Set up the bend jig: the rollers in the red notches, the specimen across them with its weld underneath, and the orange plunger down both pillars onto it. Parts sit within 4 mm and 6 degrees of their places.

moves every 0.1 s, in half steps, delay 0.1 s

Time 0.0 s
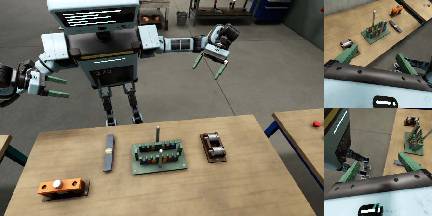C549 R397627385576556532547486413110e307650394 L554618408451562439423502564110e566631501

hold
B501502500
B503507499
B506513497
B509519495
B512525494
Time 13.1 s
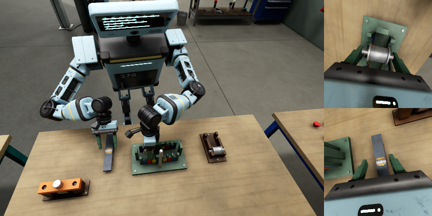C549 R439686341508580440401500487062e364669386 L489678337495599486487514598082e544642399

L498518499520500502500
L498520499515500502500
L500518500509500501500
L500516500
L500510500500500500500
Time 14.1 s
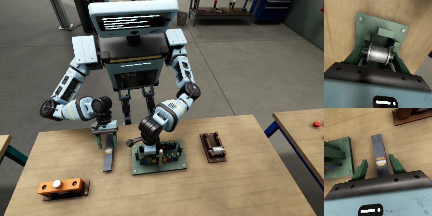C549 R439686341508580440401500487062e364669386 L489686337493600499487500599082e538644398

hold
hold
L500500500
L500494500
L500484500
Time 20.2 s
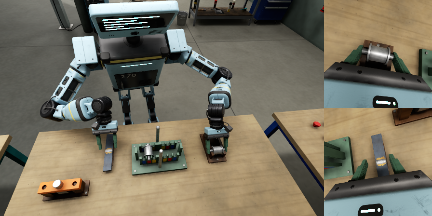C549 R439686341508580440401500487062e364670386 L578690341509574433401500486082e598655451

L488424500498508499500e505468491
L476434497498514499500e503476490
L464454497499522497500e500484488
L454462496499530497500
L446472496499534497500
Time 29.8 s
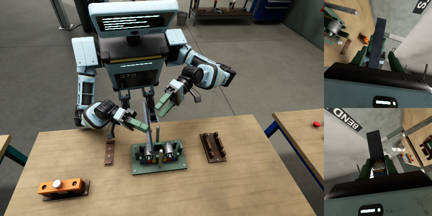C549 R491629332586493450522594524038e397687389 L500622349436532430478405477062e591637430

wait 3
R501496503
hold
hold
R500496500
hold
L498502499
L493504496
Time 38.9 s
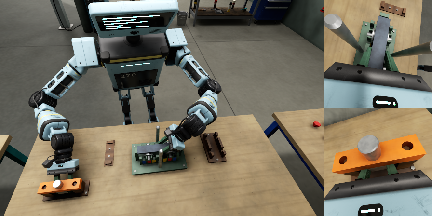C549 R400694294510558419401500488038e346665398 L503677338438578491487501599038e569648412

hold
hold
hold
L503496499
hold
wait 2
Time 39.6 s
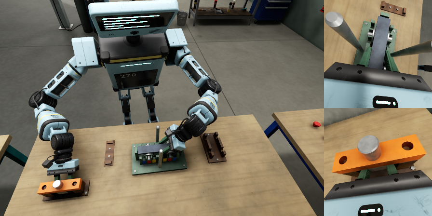C549 R400694293510558419401500488038e346665398 L504677338438578491487501599038e570648412

R500496500 L500496500501500503512
R500486500
R500468500 L503490502
R501446498 L508486502
R501422498496500500500 L511470504
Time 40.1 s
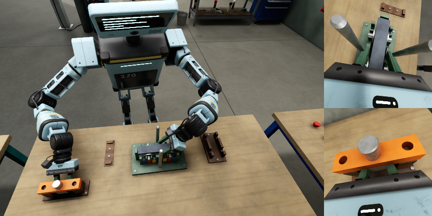C549 R400692293510560421401501488038e346665397 L504675338437577491487500599050e570648412

R502416501e493468489 L518456506
R506416506497496501500e493468489 L527446509500498500500
R513426510498492499500e493476491 L537444513500494500500
R528440515498486499500e497482493 L549448523500486500500
R545458522497478501500e498486496 L565452532500480500530
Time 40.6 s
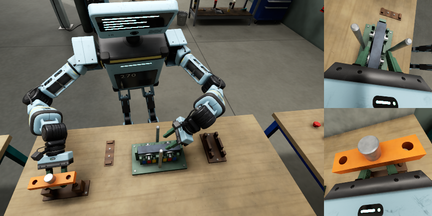C549 R402674294513559421401501484038e345658395 L511663340437577489483500599050e574643413

R560466529497470501500e498488496 L578460542499474502500
R566476535498466499500e499492497 L588468548499468502500
R570476535498462499500e503494495 L591470550501466503500
R572476536498462499500e505496491 L590468549502468501500
R569480537498464499500e509496489 L586472547502468501500
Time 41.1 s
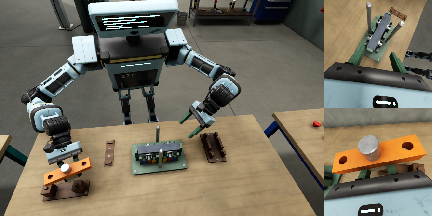C549 R419668302536559428411500455038e345656393 L533653351442576472457500590078e591640431

R569480537498464499500e513496487 L579474543499470502500
R569476537499462497500e514496485 L559478533499480502500
R568480538499462497500e517500482 L539488521502488501500
R566478535498464499500e520500482 L517494510500494500500
R566480537498464499500e527500479
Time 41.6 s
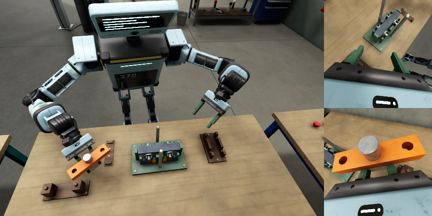C549 R438665311559559445432500427038e349656389 L549647359448576461440499580080e601637447

R566478537499464497500e529500478
R565480539501462498500e533502476
R565476539498462499500e536502475
R564480538498464499500e540502475
R565478539499464497500e544500473
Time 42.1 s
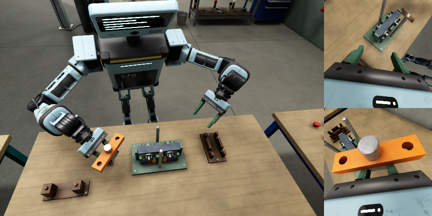C549 R457661320575559469461500408038e358656383 L549647359448576461440500580080e601637448

R564480538501464498500e549500473
R563480540500464500500e554498472
R563476540498464499500e556496473
R559480538499464497500e557496476
R554480535501468498500e554494479
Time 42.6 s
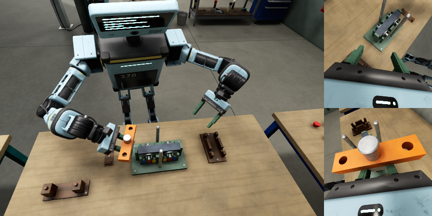C549 R474658330581559496495500400038e372656375 L549648360448576461440500580080e601637448

R538482525500476500500e541492485
R523488516498486499500e527494490
R508490507499494497500e509498496
R500492504501498498500e501498498
Re498498499
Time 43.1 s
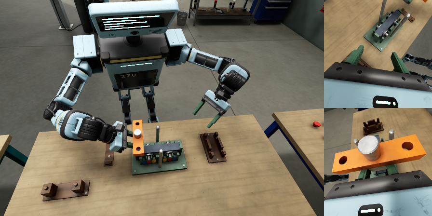C549 R482656334580559509511500401038e382655372 L549648360448576461440500580080e601637448

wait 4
L498500503
hold
hold
hold
R503492502
R512494503
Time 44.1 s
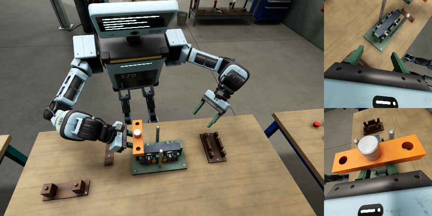C549 R482656334580559509511500401038e382655372 L549647360448576461440500580080e601637448

R525494505
R535496507
R542494508
R543496510
R543496510
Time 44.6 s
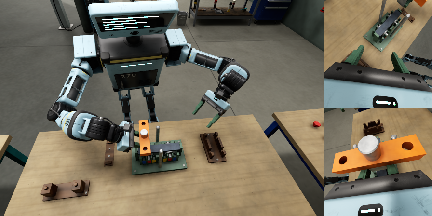C549 R490657335580559509511500401038e387655370 L549648360448576461440500580080e601637448

R543496510
R543496507
R537496508
R526494506
R516492505
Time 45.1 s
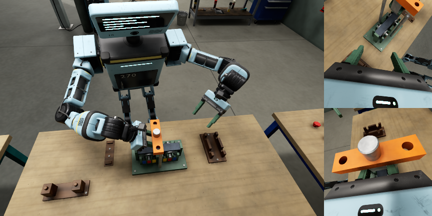C549 R502659337580559509511500401038e397655369 L549648360448576461440500580080e601637448

R505498503
R499504502
R497506501
R497506501
R496506502
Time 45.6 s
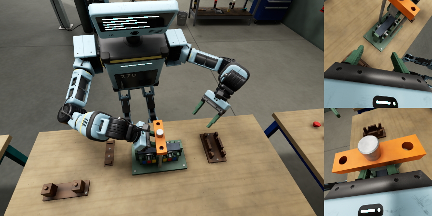C549 R505661337580559509511500401038e398656369 L549647360448576461440500580080e601637448

R496508502
R499512502
R499516502
R499518502
R497518501
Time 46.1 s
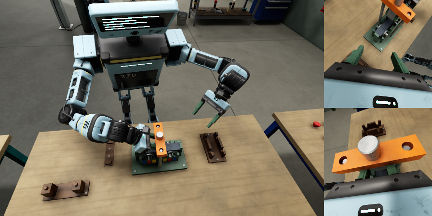C549 R505666338580559509511500401038e398658370 L549647360448576461440500580080e601637448

R499518502
R499512502
R499506502
R498504503
R498502503
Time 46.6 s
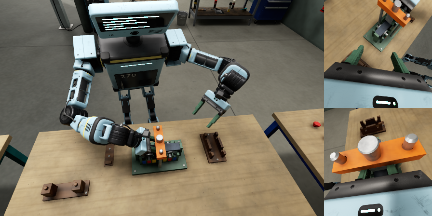C549 R505672337580559509511500401038e398661371 L549647360448576461440500580080e601637448

R497502501
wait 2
L500500500
hold
R501508503499500502511
hold
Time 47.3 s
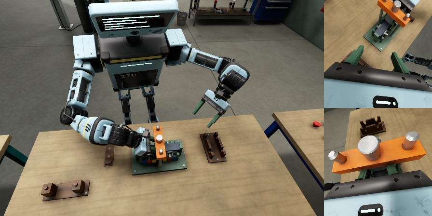C549 R505672337581558509511500401038e397662371 L549648360448576461440500580080e601637448

hold
hold
R498500499
R494496499
R488492497
R477482496
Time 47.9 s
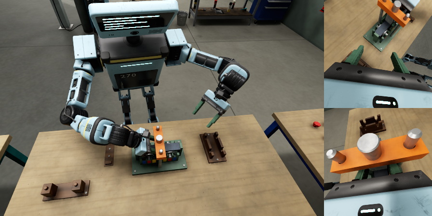C549 R504673338580559509511500401049e397662372 L549648360448576461440500580080e601637448

R465474496
R453468497502502501500
R442466500501506503500
R431464506500512507500
R424464510501518510531
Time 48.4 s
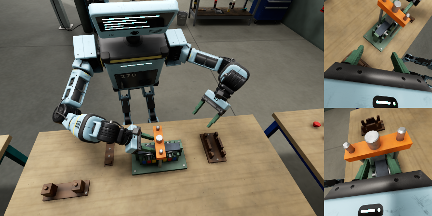C549 R494666337580559507509500400049e388659372 L549647360448576461440500580080e601637448

R416464515502526513500
R409464520502530515500
R405464522502532515500
R407466524504532516500
R409466523503532518500
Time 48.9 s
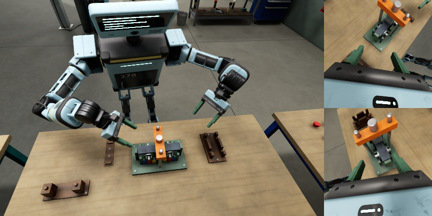C549 R470656342572568490485501401080e367652376 L549647360448576461440500580080e601637448

R416470520502528515500
R438478514501520510500
R462486510500514507500
R482494503
hold
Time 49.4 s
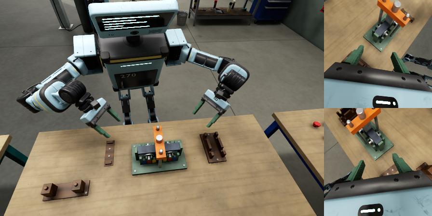C549 R451649347560576475462500407080e354644381 L549647360448576461440500580080e601637448

R500500500502500501500
hold
hold
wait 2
R501502498
hold
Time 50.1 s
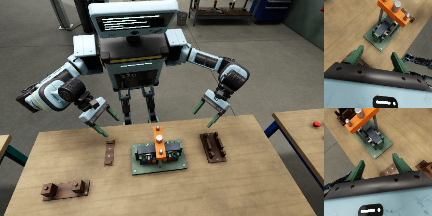C549 R451649347559577475462500408080e354643381 L549647360448576461440500580080e601637448

hold
hold
hold
hold
hold
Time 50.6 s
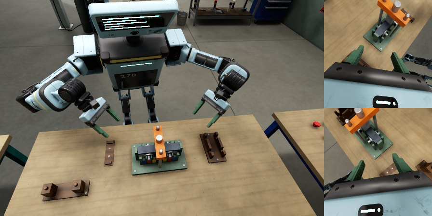C549 R451649347559577475462500408080e354643381 L549647360448576461440500580080e601637448

hold
hold
hold
hold
hold
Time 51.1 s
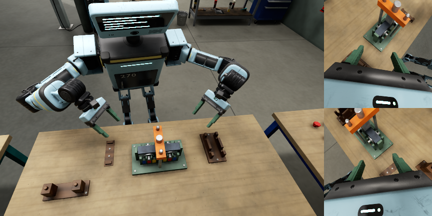C549 R451649347559577475462500408080e354643381 L549647360448576461440500580080e601637448

done
